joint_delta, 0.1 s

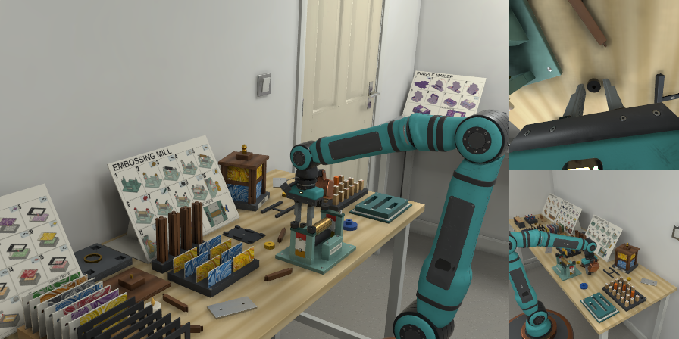R joints 16 -13 125 0 68 89, 480 -116 25, 0 0 -100, 97 -26 0, 34. Base. Camera -57 1508 756, 38 -87 -31, -91 -41 2

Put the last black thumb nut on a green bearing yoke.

R501502507500490500500 B500500500
